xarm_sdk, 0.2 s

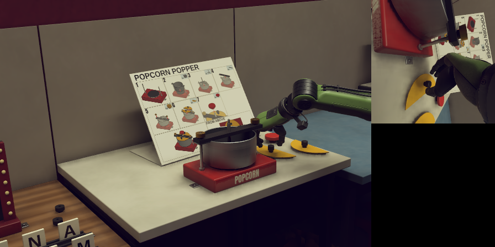R 539 -507 47, -12 -52 -84, 98 -22 -1, 41, tips 15 19 125, 24 75 125, 6 75 125, -10 40 66. Base. Camera 696 897 528, 7 -96 -28, -100 -6 -5
arm.set_servo_cartesian([539.1, -507.3, 47.0, -179.6, 32.4, 77.7])
arm.set_gripper_position(367)
arm.move_thumb(15.1, 18.8, 124.8)
arm.move_index(23.5, 75.4, 125.4)
arm.move_middle(6.2, 75.0, 125.4)
arm.move_ring(-10.1, 40.4, 66.3)
base.move(0.0, 0.0, 0.0)

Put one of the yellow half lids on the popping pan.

arm.set_servo_cartesian([536.7, -515.6, 35.1, -179.7, 32.3, 77.7])
arm.set_gripper_position(370)
arm.move_thumb(15.3, 18.5, 124.8)
arm.move_middle(6.1, 75.2, 125.5)
arm.move_ring(-10.2, 40.4, 66.4)
